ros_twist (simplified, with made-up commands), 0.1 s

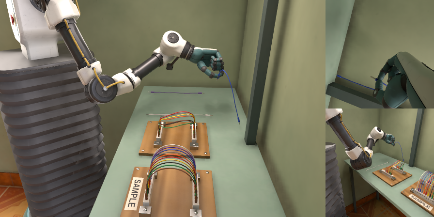R 483 -493 180, 7 -86 -51, 100 8 0, 0, tips 18 37 106, 19 52 107, 6 45 62, -10 43 56, -22 42 51. Base. Camera -227 -1154 513, 51 74 -44, 82 -57 -1

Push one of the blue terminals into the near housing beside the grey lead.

twist: {linear: {x: -0.161, y: 0.022, z: -0.131}, angular: {x: -0.13, y: 0.07, z: -0.21}}
gripper: {position: 0.000}
thumb: {thumb_x: -0.009, thumb_y: -0.040, thumb_z: 0.040}
index: {index_x: -0.010, index_y: 0.030, index_z: 0.040}
middle: {middle_x: 0.000, middle_y: 0.009, middle_z: -0.010}
ring: {ring_x: 0.000, ring_y: 0.000, ring_z: 0.000}
little: {little_x: -0.007, little_y: 0.018, little_z: -0.013}
cmd_vel: {linear: {x: 0.000, y: 0.000}, angular: {z: 0.00}}
